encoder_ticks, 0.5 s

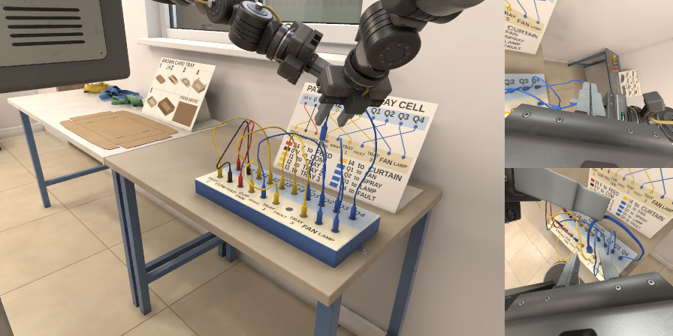R joints 83 64 -97 121 -40 -4 88, 493 -248 1026, 31 57 -76, 81 -57 -9, 36. L joints 86 -1 -105 93 -15 -31 -25, 541 -231 1091, 43 -78 -46, -35 -61 71, 1. Torso joints 829. Base. Camera -83 -600 1208, 66 64 -40, 70 -71 1
2992,2780,946,3422,1594,2006,3050,36,3032,2038,858,3109,1878,1691,1763,1,829,0,0,2048

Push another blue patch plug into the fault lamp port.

2948,2735,941,3378,1629,1990,3031,36,3032,2038,858,3108,1878,1691,1762,0,829,0,0,2048
